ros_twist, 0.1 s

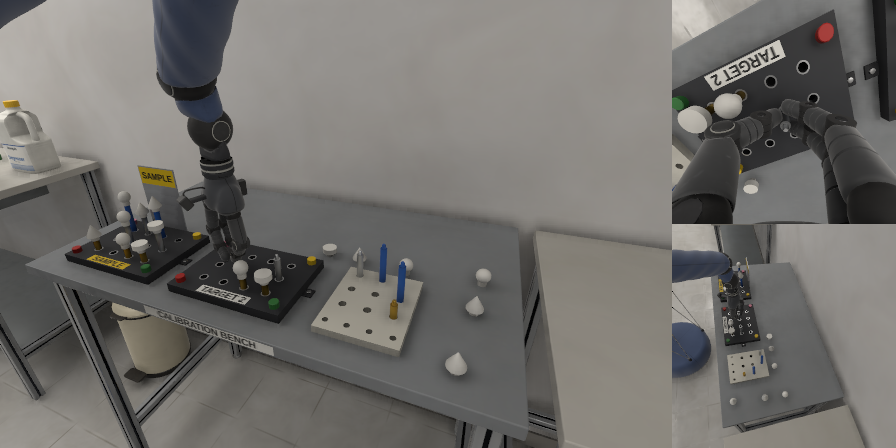R 603 -316 69, 3 3 -100, 42 91 4, 2, tips 0 -14 176, 15 5 176, -15 16 179. Base. Camera 101 -799 462, 81 38 -45, 42 -91 -2

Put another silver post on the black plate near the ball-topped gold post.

twist: {linear: {x: 0.000, y: 0.000, z: 0.000}, angular: {x: 0.00, y: 0.00, z: 0.00}}
gripper: {position: 0.008}
thumb: {thumb_x: 0.000, thumb_y: -0.016, thumb_z: 0.001}
index: {index_x: 0.000, index_y: 0.016, index_z: 0.000}
middle: {middle_x: 0.000, middle_y: 0.015, middle_z: 0.002}
cmd_vel: {linear: {x: 0.000, y: 0.000}, angular: {z: 0.00}}
